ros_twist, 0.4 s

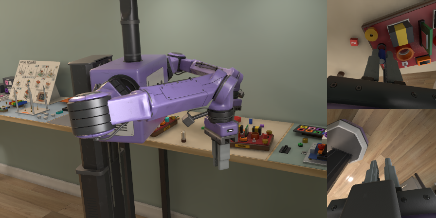R 390 -291 183, 0 0 -100, 59 -81 0, 16. L 340 353 71, -9 -12 -99, 79 -61 0, 14. Base. Camera 504 -1187 600, -27 92 -28, 96 27 -5

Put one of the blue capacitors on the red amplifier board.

right_twist: {linear: {x: 0.000, y: 0.000, z: 0.000}, angular: {x: 0.00, y: 0.00, z: 0.00}}
right_gripper: {position: 0.016}
left_twist: {linear: {x: 0.000, y: 0.000, z: -0.003}, angular: {x: 0.00, y: 0.00, z: 0.00}}
left_gripper: {position: 0.000}
cmd_vel: {linear: {x: 0.000, y: 0.000}, angular: {z: 0.000}}
